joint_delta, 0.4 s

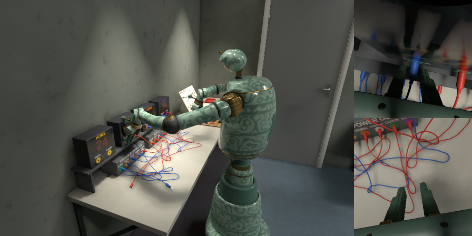R joints 78 47 -81 136 92 -115 122, 411 -167 212, 41 0 -91, 1 -100 0, 26. L joints 77 37 -73 67 81 -76 53, 675 291 170, 46 0 -89, 0 -100 0, 26. Torso joints 352. Base. Camera -92 1262 753, 38 -86 -34, -92 -40 -2

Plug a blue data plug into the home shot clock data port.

L509529503556518467524500
